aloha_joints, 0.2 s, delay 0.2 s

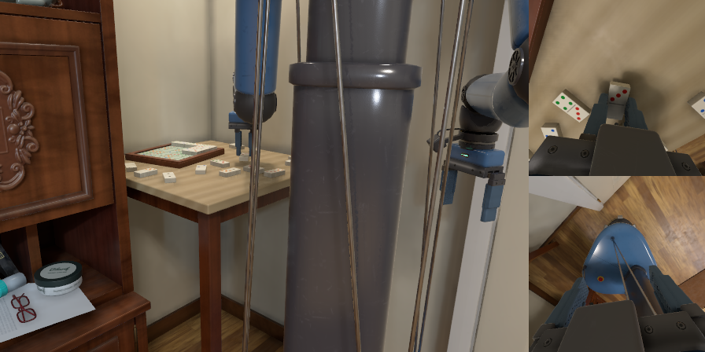R joints -4 -47 135 0 -88 54, 154 -210 813, 0 0 -100, -76 -65 0, 94. L joints 26 6 99 0 -104 -12, 432 385 820, 0 0 -100, 24 -97 0, 28. Torso joints 693. Base. Camera -712 -74 1078, 91 31 -26, 33 -94 2
[0.450, 0.101, 1.724, 0.002, -1.822, -0.205, 0.30, -0.072, -0.828, 2.365, 0.001, -1.538, 0.939, 1.00, 0.693, 0.000, 0.000, 0.000]

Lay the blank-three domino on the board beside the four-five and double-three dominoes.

[0.553, 0.223, 1.661, 0.006, -1.881, -0.757, 0.24, -0.075, -0.828, 2.365, 0.001, -1.539, 0.942, 1.00, 0.693, 0.000, 0.000, 0.000]
